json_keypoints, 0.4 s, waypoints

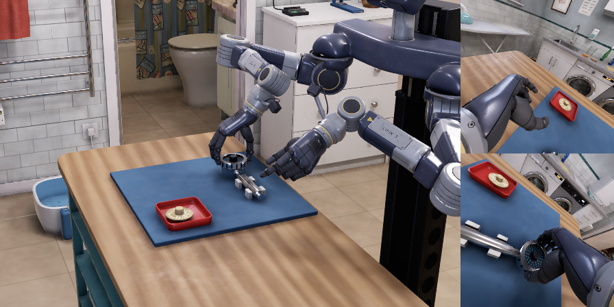R 455 -189 59, 0 0 -100, 92 -40 0, 69, tips 16 7 125, 21 91 125, 3 90 126, -12 86 122, -27 86 110. L 551 67 149, 54 -62 -57, -76 -66 -1, 41, tips 15 -8 124, 16 -86 125, 7 -44 74, -10 -40 66, -21 -39 60. Base. Camera 1536 1210 817, -56 -73 -39, -80 60 1
{"right": {"points": [455.7, -188.9, 178.7, 414.4, -171.2, 58.9, 495.9, -206.8, 58.5], "thumb": [15.9, 6.6, 124.6], "index": [21.1, 91.1, 125.2], "middle": [3.3, 90.0, 125.7], "ring": [-12.5, 85.6, 121.9], "little": [-27.0, 85.8, 110.2]}, "left": {"points": [486.3, 141.0, 217.3, 528.2, 47.0, 148.3, 574.4, 87.1, 148.9], "thumb": [15.1, -8.4, 124.0], "index": [15.5, -85.6, 125.2], "middle": [6.7, -43.5, 73.8], "ring": [-9.5, -40.0, 65.8], "little": [-21.0, -39.3, 59.6]}, "base": [0.0, 0.0, 0.000]}

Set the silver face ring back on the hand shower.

{"right": {"points": [456.2, -187.7, 178.1, 443.9, -152.1, 58.3, 467.4, -222.4, 57.9], "thumb": [18.0, 35.6, 121.0], "index": [20.6, 69.3, 124.5], "middle": [4.5, 80.2, 125.8], "ring": [-12.5, 85.4, 121.9], "little": [-27.3, 87.7, 109.4]}, "left": {"points": [486.6, 141.2, 217.1, 528.5, 47.2, 148.2, 574.5, 87.1, 148.7], "thumb": [15.1, -8.9, 124.0], "index": [15.5, -85.7, 125.2], "middle": [6.7, -43.5, 74.0], "ring": [-9.6, -40.0, 65.9], "little": [-21.6, -39.3, 59.7]}, "base": [0.0, 0.1, 0.000]}
